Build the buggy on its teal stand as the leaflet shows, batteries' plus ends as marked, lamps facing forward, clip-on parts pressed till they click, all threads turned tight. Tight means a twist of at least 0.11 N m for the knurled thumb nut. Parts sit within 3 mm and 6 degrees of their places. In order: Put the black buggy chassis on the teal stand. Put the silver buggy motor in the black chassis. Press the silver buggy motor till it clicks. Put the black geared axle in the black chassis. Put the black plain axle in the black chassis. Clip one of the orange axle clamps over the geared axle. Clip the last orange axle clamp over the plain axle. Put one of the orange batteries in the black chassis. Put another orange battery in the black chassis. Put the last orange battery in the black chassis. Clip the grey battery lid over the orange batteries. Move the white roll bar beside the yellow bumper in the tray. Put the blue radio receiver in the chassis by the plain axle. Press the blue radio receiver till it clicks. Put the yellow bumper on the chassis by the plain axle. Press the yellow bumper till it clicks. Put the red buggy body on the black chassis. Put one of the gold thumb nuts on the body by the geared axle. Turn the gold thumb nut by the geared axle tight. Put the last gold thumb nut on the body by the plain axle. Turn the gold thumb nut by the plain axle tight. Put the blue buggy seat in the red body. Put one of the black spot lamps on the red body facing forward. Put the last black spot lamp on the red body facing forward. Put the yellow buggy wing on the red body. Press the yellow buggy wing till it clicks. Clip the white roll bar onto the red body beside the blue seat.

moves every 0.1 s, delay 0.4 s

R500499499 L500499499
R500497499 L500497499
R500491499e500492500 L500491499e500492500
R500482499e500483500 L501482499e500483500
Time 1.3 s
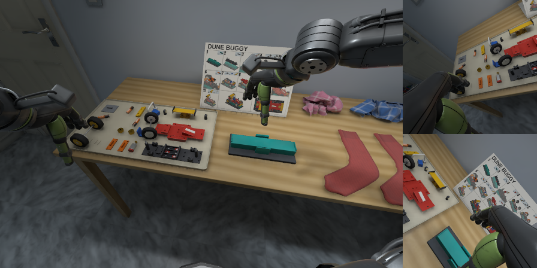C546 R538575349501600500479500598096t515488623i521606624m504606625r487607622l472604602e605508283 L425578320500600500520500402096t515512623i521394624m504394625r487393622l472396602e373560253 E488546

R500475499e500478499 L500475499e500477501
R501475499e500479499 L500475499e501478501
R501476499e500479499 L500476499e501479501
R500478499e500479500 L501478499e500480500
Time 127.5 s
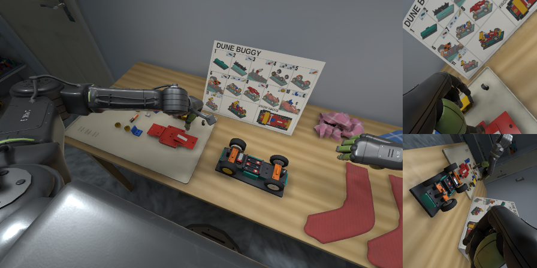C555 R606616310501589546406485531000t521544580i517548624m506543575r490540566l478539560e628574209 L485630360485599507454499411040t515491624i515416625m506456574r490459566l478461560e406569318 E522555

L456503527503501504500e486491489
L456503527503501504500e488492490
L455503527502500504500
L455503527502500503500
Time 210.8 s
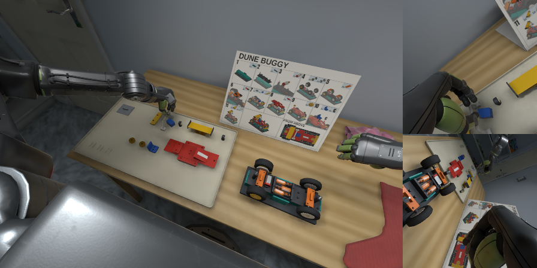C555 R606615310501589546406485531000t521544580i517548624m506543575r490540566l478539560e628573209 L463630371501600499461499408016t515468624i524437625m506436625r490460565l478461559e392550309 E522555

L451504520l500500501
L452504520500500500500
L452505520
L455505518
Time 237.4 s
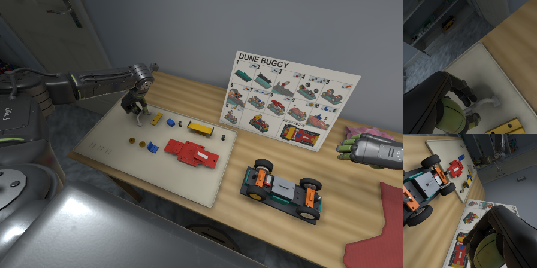C555 R605616310501589546406485531000t521544580i517548624m506543575r490540566l478539560e628573209 L436642378514599493593485466018t515470624i524437625m507437625r490460564l479461559e404565318 E522555

L500477499
L500481499
hold
hold
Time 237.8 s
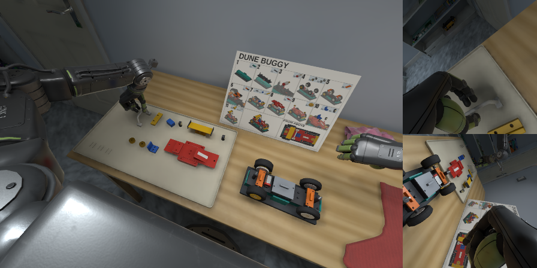C555 R605615310501589546406485531000t521544580i517548624m506543575r490540566l478539560e628573209 L435634378514599493593485466018t515470624i524437625m507437625r490460566l479461559e402561318 E522555

hold
L500499499
hold
Lt500504501i500494502m499503498
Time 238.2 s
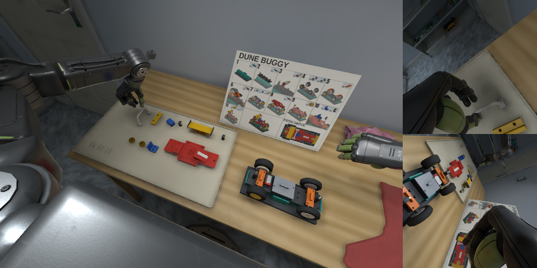C555 R606615310501589546406485531000t521544580i517548624m506543575r490540566l478539560e628573209 L436629378514599493593485466018t515470624i524437625m507437625r490460566l479461559e402560317 E522555

Lt500517502i498480503m498514485
Lt500532501i495467501m499518468
Lt500537498i495465497m500515458
Lt500528496i494476495m501507468
Li495489497m501501481
hold
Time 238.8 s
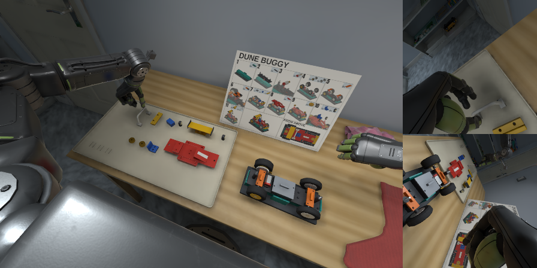C555 R605615310501589546406485531000t521544580i517548624m506543575r490540566l478539560e628573209 L436629378514599493593485466044t515491627i521411628m505454602r490460566l479461559e402560317 E522555

Lm500499496
Lm500500498
hold
hold
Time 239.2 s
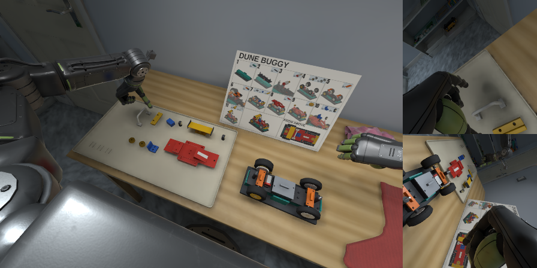C555 R605615310501589546406485531000t521544580i517548624m506543575r490540566l478539560e628573209 L436629378514599493593485466072t515512623i516394624m506457576r490460566l479461559e402560317 E522555

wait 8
L510497497502504501500t501485502i500515502
L521496494505508501500t501482502i500517502
L531500492507511501500t500484501i500515501
L535505491508513501500t500489500i500511500
L537508490509514501500t500488500i500511500
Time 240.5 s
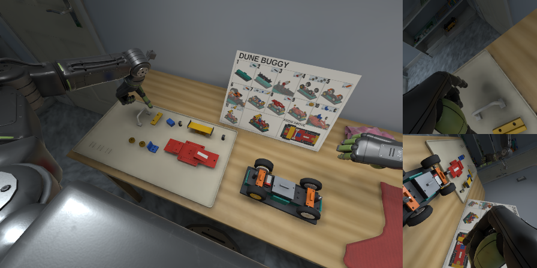C555 R606615310501589546406485531000t521544580i517548624m506543575r490540566l478539560e628573209 L438629378513599494591486462061t515506624i515402625m506457574r490460566l479461559e402560317 E522555

L536509490509513500500t500493500i500510500
L536510490509513499500t500495500i500504500e511507506
L532511491508513499500t500497500i500503500e511506506
L524512493506510499500
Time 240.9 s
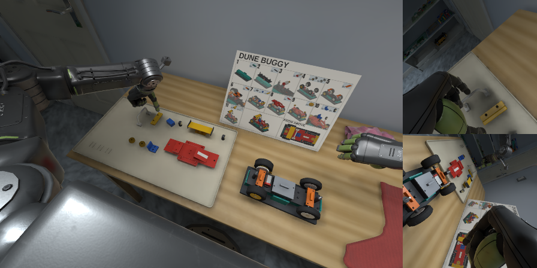C555 R605615310501589546406485531000t521544580i517548624m506543575r490540566l478539560e628573209 L451631375511599503584492446039t515491625i515417626m506457574r490460566l479461559e404562319 E522555

L514513495504506499500t500497500
L506508497t500497499i500505499m500500499
L501502499t500501500i500501500m500500501
L499500500500500500500t499500500i500499500m500500501
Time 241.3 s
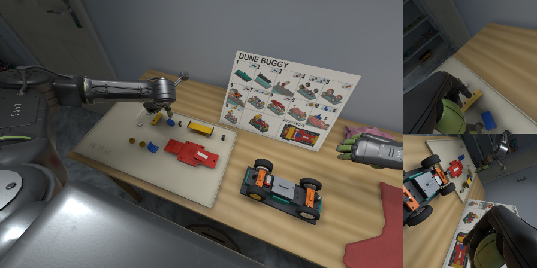C555 R605615310501589546406485531000t521544580i517548624m506543575r490540566l478539560e628573209 L465636372513598512573499432031t515485625i515423626m506457574r490460566l479461559e408565321 E522555

Lm500500501
L499500499t500499500
L499507499
L499515500
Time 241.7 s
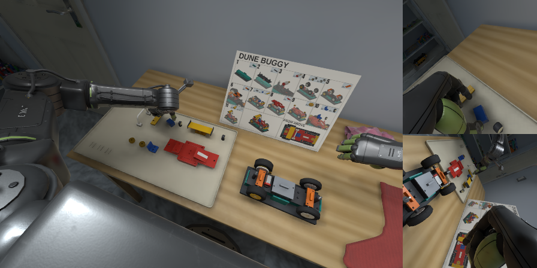C555 R605615310501589546406485531000t521544580i517548624m506543575r490540566l478539560e628573209 L466639372514598514572499430029t515484624i515424626m506457575r490460566l479461559e409567321 E522555

L499518500500499500500
L498517500
L498514499
L499510499
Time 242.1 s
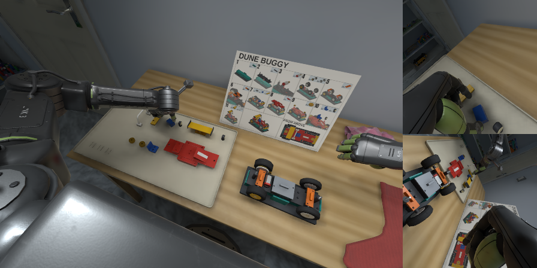C555 R605615310501589546406485531000t521544580i517548624m506543575r490540566l478539560e628573209 L466642372514598513572499430029t515484624i515423626m506457575r490460566l479461559e410568321 E522555

L500508499
L500507499
L499504499
hold
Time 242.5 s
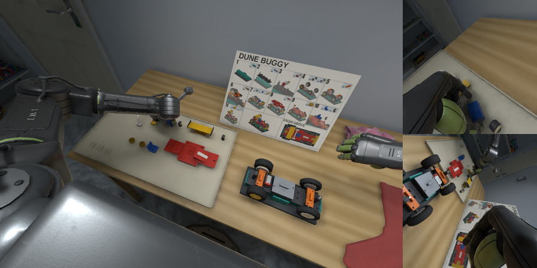C555 R605615310501589546406485531000t521544580i517548624m506543575r490540566l478539560e628573209 L466649372514598514572499431029t515483624i515423626m506457575r490460566l479461559e411571321 E522555

hold
Lt500495500i500505500
hold
Lt500495500i500505500
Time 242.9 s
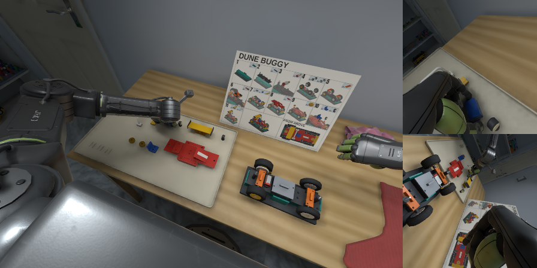C555 R605615310501589546406485531000t521544580i517548624m506543575r490540566l478539560e628573209 L466651372514598514572499431029t515483624i515423626m506457575r490460566l479461559e412572321 E522555

Lt500496500i500505500
Lt500496500i500505500
Lt500496500i500505500
Lt500500499i500501500
Lt500496499i500505499m500500499
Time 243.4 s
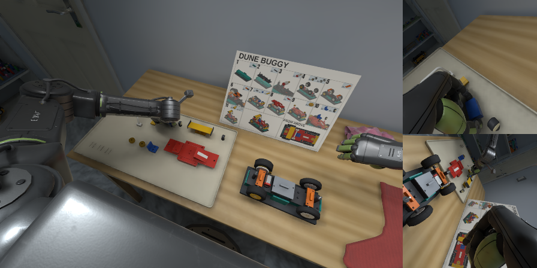C555 R605615310501589546406485531000t521544580i517548624m506543575r490540566l478539560e628573209 L466651372514598514572499431021t515479624i515428626m506457575r490460566l479461559e412572321 E522555

Lt501491498i501509498m500500497r500500497l500499498
Lt501490498i501510497l501500497
Lt501489498i501510497m500500497r500500497
L500496500m500500497r500500497l501500497
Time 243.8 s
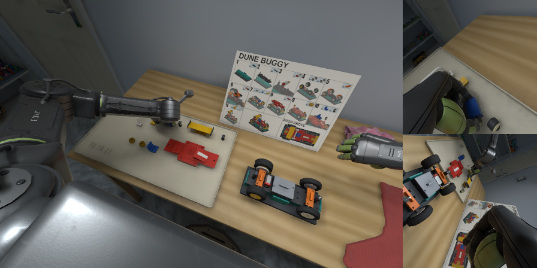C555 R605615310501589546406485531000t521544580i517548624m506543575r490540566l478539560e628573209 L466651372514598514572499431019t515477624i515430626m506457575r490460566l479461559e412572321 E522555

L500492500m500500497r500500497
L500488499m500500497l500500498
L499484499m500500497r500500497l500500498e498492501
L499479499e496488501
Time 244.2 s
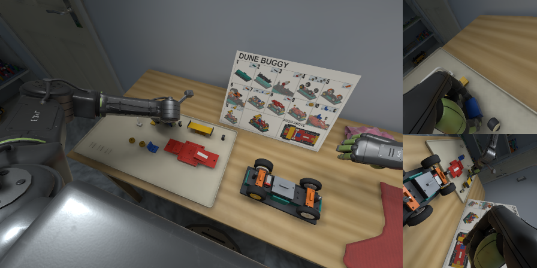C555 R605615310501589546406485531000t521544580i517548624m506543575r490540566l478539560e628573209 L466651372514598514572499431017t515476624i515432625m506457571r490460563l479461557e412572321 E522555

L500477499t500490498m500500497r500499497l500499498
L500484499
Lm500500497
Lm500499498r499499499l500499499
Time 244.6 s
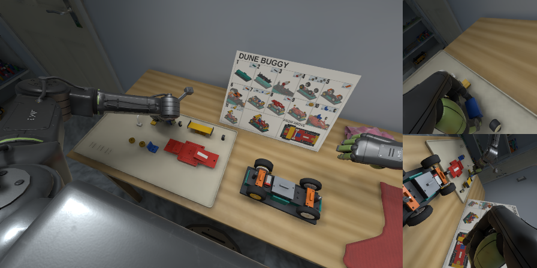C555 R605615310501589546406485531000t521544580i517548624m506543575r490540566l478539560e628573209 L466645372514598514572500431017t515476624i515432625m506456567r490460559l479461554e410569321 E522555

hold
L501499498
L510494492500503500500m500499499r500499499l500499499
L520488485500507500500
